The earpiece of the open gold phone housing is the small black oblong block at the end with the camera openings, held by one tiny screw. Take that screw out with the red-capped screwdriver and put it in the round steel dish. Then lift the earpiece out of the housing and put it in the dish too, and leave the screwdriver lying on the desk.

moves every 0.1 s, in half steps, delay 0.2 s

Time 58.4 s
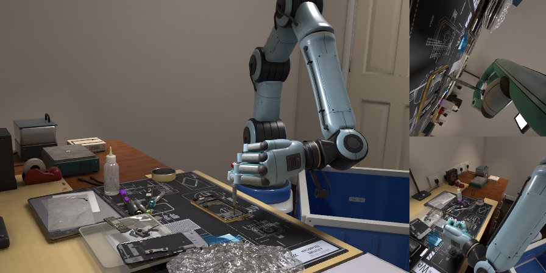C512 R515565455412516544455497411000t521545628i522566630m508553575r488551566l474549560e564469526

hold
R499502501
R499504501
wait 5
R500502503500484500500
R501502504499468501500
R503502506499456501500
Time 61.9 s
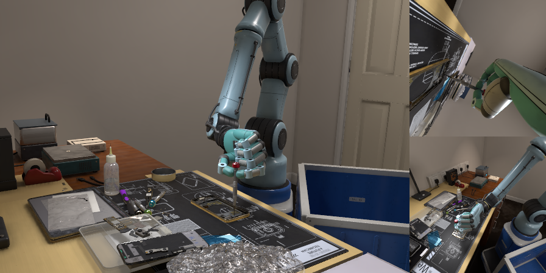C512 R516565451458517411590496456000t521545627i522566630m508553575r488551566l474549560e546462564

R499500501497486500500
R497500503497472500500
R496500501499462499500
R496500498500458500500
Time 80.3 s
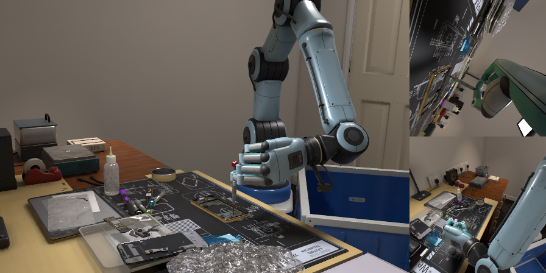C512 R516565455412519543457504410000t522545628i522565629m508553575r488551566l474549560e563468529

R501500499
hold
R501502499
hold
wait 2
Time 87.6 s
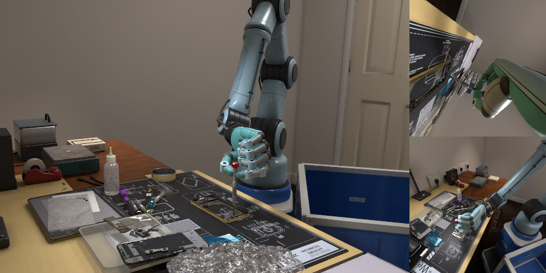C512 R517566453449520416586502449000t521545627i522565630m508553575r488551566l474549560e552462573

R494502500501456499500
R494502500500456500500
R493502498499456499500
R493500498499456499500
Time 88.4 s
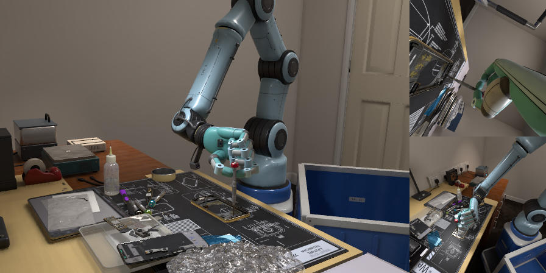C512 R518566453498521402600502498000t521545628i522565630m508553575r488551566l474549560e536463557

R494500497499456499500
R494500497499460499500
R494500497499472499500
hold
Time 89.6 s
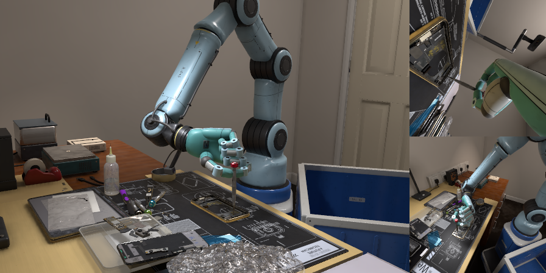C512 R518566453532521408594502533000t521545628i522565630m508553575r488551566l474549560e523467545

hold
hold
R500490497
R500484497
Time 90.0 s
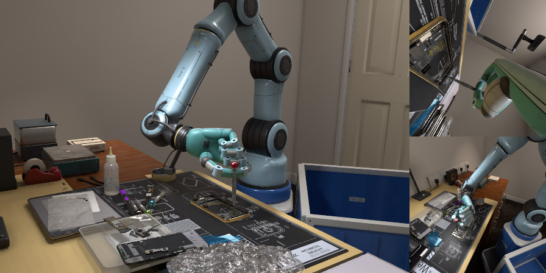C512 R518566453532521408594502533000t521545628i522565630m508553575r488551566l474549560e523467545

R497480497499510501500
R494484500499520501500
R490490504499536501500
R484496504500548500500
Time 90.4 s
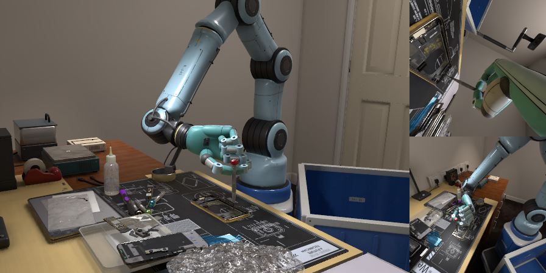C512 R518564453529521407595502530000t521545628i522565630m508553575r488551566l474549560e524467546

R480498505500560500500
R477498505500568500500
R477498508499576501500
R476498509499582501500
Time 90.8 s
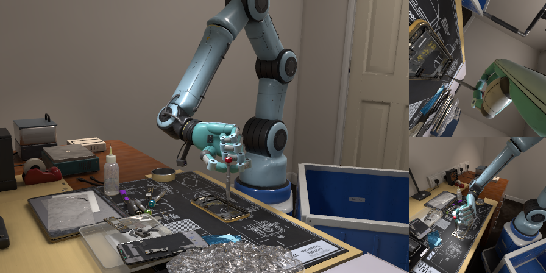C512 R513563453501521402600502502000t521545628i522565630m508553575r488551566l474549560e531463554

R474500508501582501500
R477500508501578501500
R479500506501570501500
R480500508500562500500e544518562
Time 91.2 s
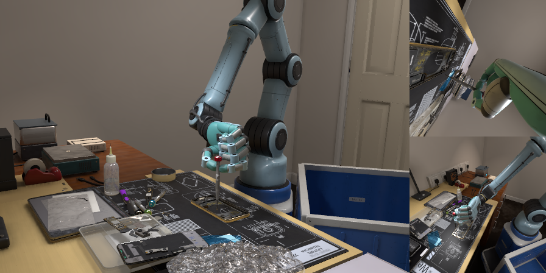C512 R507563454456521412590503456000t521545628i522565629m508553575r488551566l474549560e546461567

R481500506500556500500e529522552
R484500504500554500500
R486500502500552500500
R486500502500552500500
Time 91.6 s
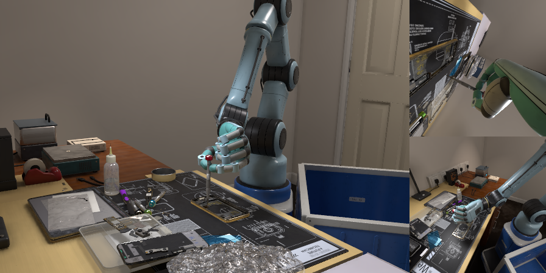C512 R501563456427520434567503426000t521545628i522565629m508553575r488551566l474549560e555463577

R486500502501552501500e484490465
R484500501501552501500e482480440
R482502501500558503500
R477500499500564503500
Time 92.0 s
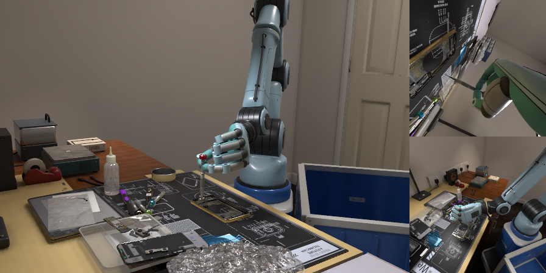C512 R498563457411520459542502409000t521545628i522565629m508553575r488551566l474549560e554465578

R476500501500572503500
R474500502500574503500
R474502502501574501500
R476502501501568501500
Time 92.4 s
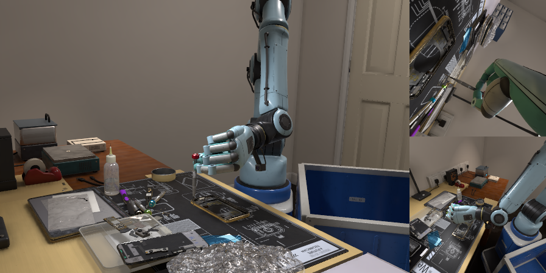C512 R493563459402520495505502400000t521545628i522565629m508553575r488551566l474549560e552462563

R482502498503558503500
R489500500501546504500
R490500501500534503500
hold
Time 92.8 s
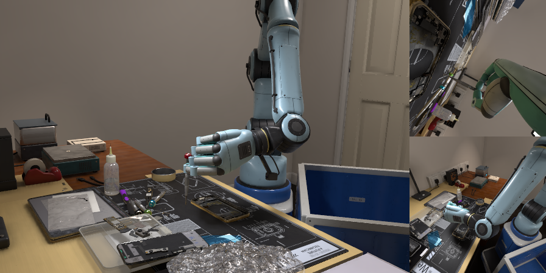C512 R489563461407519533467503406000t521545628i522565629m508553575r488551566l474549560e552464545

R497500500
hold
hold
hold
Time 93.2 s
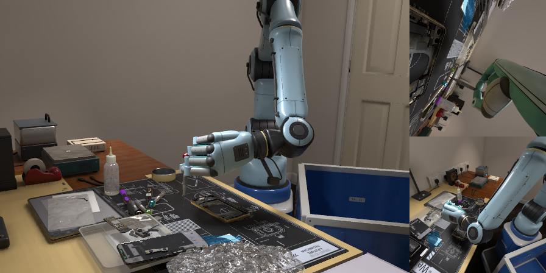C512 R488563462412519543457502410000t521545628i522565629m508553575r488551566l474549560e552466537

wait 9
Rt500507496
hold
hold
R527500491501502499500
R557500485500504497500
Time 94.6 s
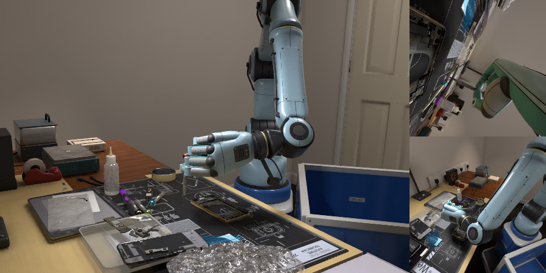C512 R488563462412519543457502410000t521545628i522565629m508553575r488551566l474549560e553466537

R587500476500504497500
R599500474499506496500
R597502472500506494500
R591506475500506494500
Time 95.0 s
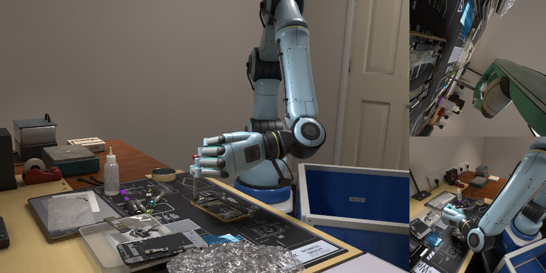C512 R496563460412520544456503410000t521545628i522565629m508553575r488551566l474549560e555466535

R573510481499506496500
R553512486
R529510493
R513506496501502499500
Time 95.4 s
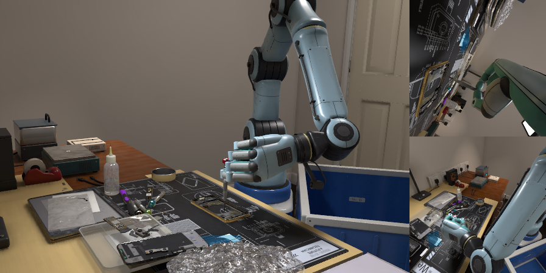C512 R512564456414522547453504412000t521545628i522565629m508553575r488551566l474549560e561468530

hold
hold
hold
R499500499
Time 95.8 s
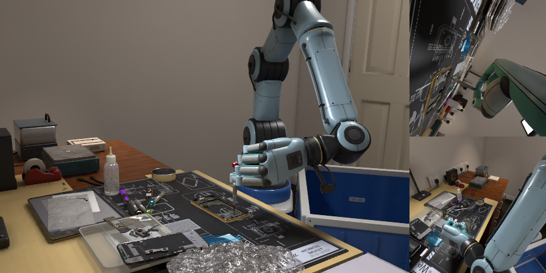C512 R516566455415523548452504413000t521545628i522565629m508553575r488551566l474549560e563469528

hold
R499500499
hold
hold
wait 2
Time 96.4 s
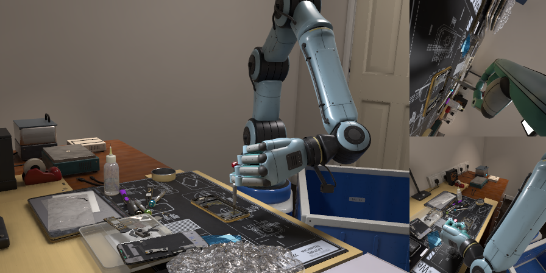C512 R516566454415523548452504413000t521545628i522565629m508553575r488551566l474549560e563469528

R500502500
R499504499
hold
hold
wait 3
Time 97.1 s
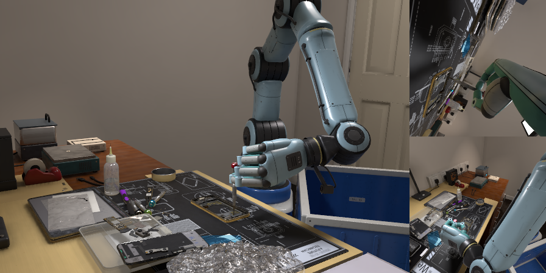C512 R516566454415523548452504413000t521545628i522565629m508553575r488551566l474549560e563469527

hold
hold
hold
hold
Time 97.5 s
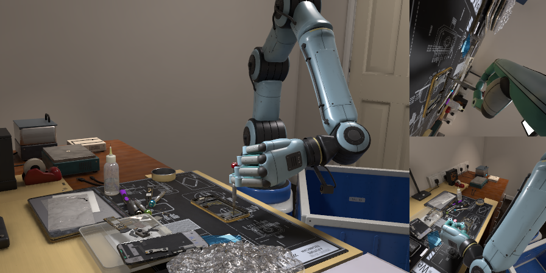C512 R516566454415523548452504413000t521545628i522565629m508553575r488551566l474549560e563469527

hold
hold
hold
hold
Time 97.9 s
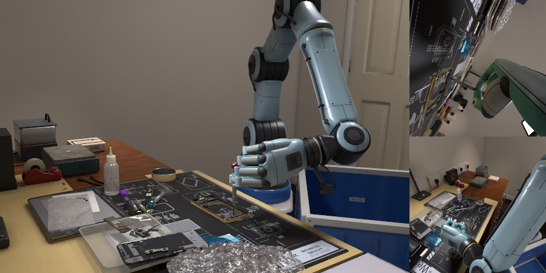C512 R516566454415523548452504413000t521545628i522565629m508553575r488551566l474549560e563469527

hold
hold
hold
hold
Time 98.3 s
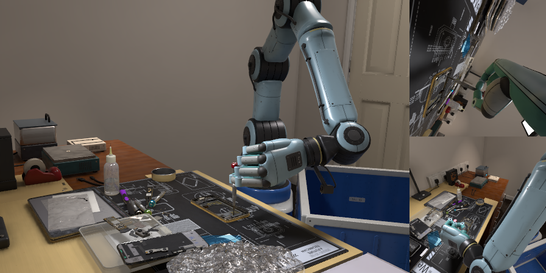C512 R516566454415523548452504413000t521545628i522565629m508553575r488551566l474549560e563469527

hold
hold
hold
hold
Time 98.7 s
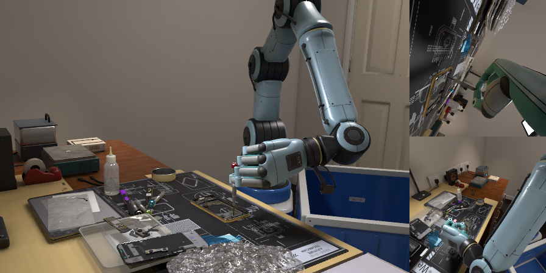C512 R516566454415523548452504413000t521545628i522565629m508553575r488551566l474549560e563469527

hold
hold
hold
hold
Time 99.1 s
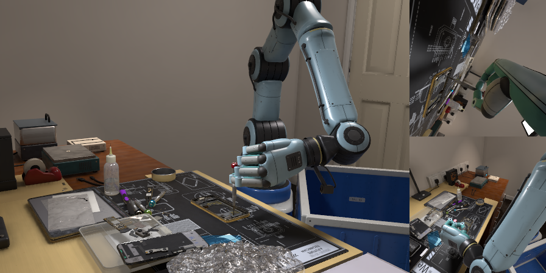C512 R516566454415523548452504413000t521545628i522565629m508553575r488551566l474549560e563469527

hold
hold
hold
hold
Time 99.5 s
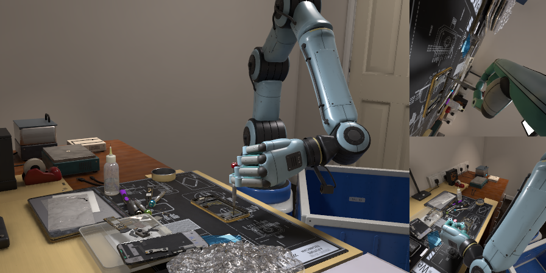C512 R516566454415523548452504413000t521545628i522565629m508553575r488551566l474549560e563469527

hold
hold
hold
hold
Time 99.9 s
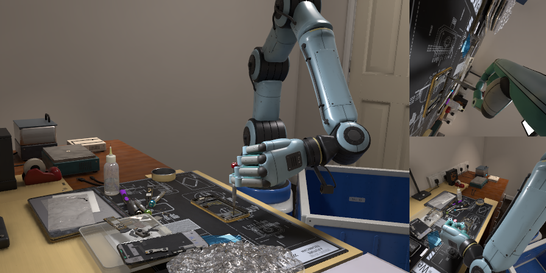C512 R516566454415523548452504413000t521545628i522565629m508553575r488551566l474549560e563469527

hold
hold
hold
hold
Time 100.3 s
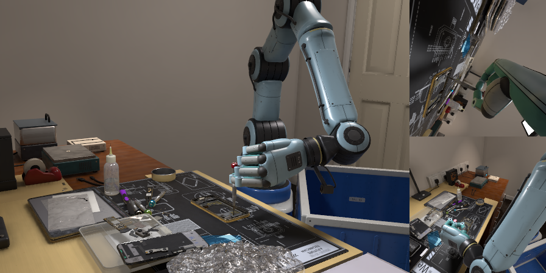C512 R516566454415523548452504413000t521545628i522565629m508553575r488551566l474549560e563469527

hold
hold
hold
hold
